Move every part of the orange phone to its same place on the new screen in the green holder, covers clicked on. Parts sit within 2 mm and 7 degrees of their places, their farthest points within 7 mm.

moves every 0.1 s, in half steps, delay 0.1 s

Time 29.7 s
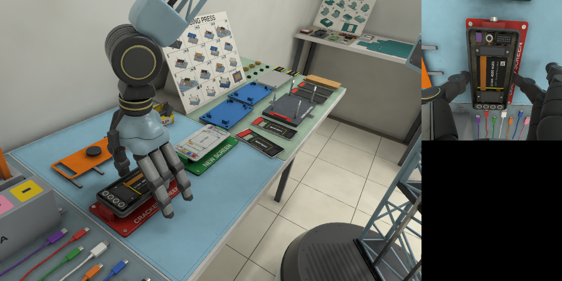C534 R473607370500600500583500444079t500447676i530605672m500549678r470605672e545453401

R500488500
R500482500
R500476500
R500470500
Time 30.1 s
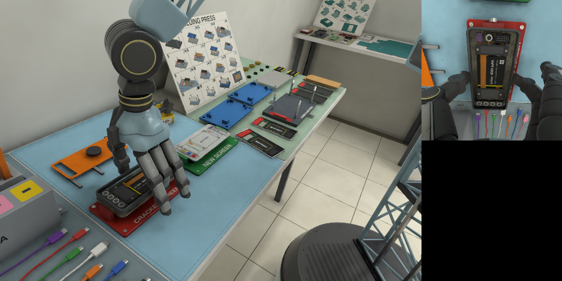C534 R473604369500600500583500444079t500447676i530599675m500549678r470599675e546451401

R497470503
R493476507
R479482516500500497500
R464492529
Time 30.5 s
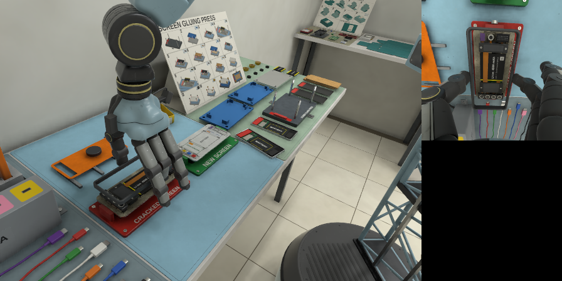C534 R471599371501600500583499444079t500447676i530599675m500549678r470599675e547449403

R445498542499500499500
R433502552
R424500558499500499500
R423502559
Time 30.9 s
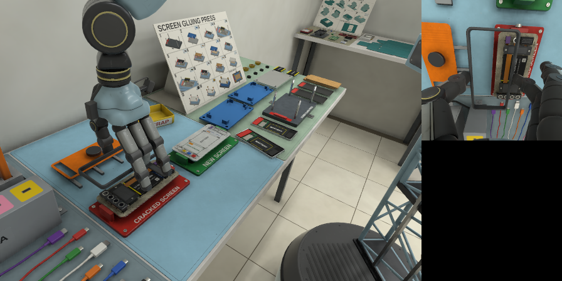C534 R456598382503600499583497444079t500447676i530599675m500549678r470599675e543458409

R420504559499500499500
R420508559
R427516555
R440528545500502500500
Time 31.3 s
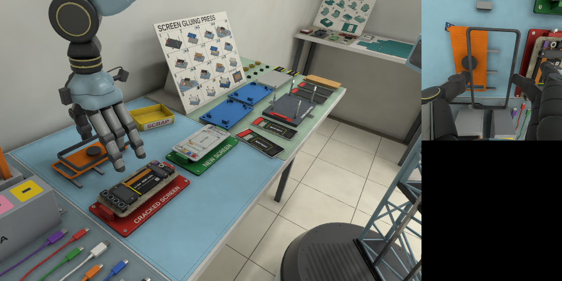C534 R441600393504600498583496444079t500447676i530599675m500549678r470599675e538475414

R458540532
R473554519
R486550509
R494536503
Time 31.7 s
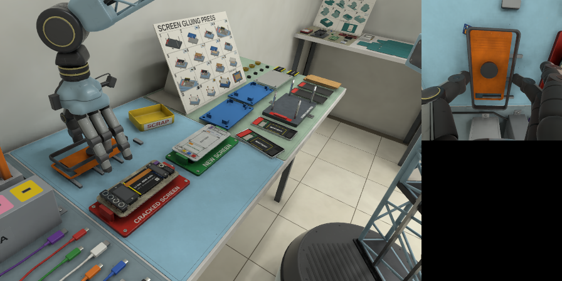C534 R435610398505600498582495444079t500447676i530599675m500549678r470599675e535491414

R499518501
R503510500
hold
R500502500
